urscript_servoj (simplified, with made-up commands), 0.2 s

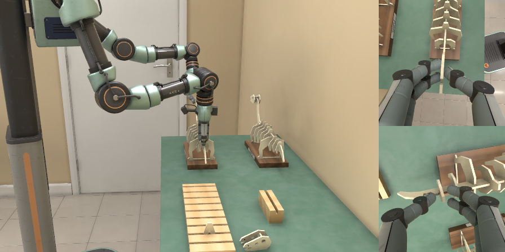R joints 9 9 92 19 -97 -62, 487 -251 131, 7 17 -98, 43 88 18, 17, tips 0 -18 144, 12 16 147, -12 16 146. L joints 43 -7 49 25 -96 -13, 600 57 199, -11 -49 -87, -94 33 -6, 0, tips 0 9 144, 12 -7 146, -12 -7 146. Torso joints 887. Base. Camera -60 -1332 568, 39 87 -30, 91 -41 1
right: servoj([0.1645, 0.1562, 1.6058, 0.3267, -1.6889, -1.0889])
right: rq_move(222)
right: set_thumb([0.000, -0.018, 0.144])
right: set_index([0.012, 0.016, 0.147])
right: set_middle([-0.012, 0.016, 0.146])
left: servoj([0.7489, -0.1214, 0.8512, 0.4298, -1.6717, -0.2326])
left: rq_move(255)
left: set_thumb([0.000, 0.009, 0.144])
left: set_index([0.012, -0.007, 0.146])
left: set_middle([-0.012, -0.007, 0.146])
set_torso([0.887])
set_base([0.000, 0.000, 0.0000])

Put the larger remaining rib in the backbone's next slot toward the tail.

right: servoj([0.1645, 0.1581, 1.6055, 0.3288, -1.6882, -1.0815])
right: rq_move(214)
right: set_thumb([0.000, -0.022, 0.146])
right: set_index([0.012, 0.016, 0.146])
right: set_middle([-0.012, 0.015, 0.146])
left: servoj([0.7512, -0.1212, 0.8470, 0.4296, -1.6708, -0.2335])
left: set_thumb([0.000, -0.011, 0.135])
left: set_index([0.012, 0.008, 0.139])
left: set_middle([-0.012, 0.008, 0.139])
set_base([0.000, 0.000, 0.0003])
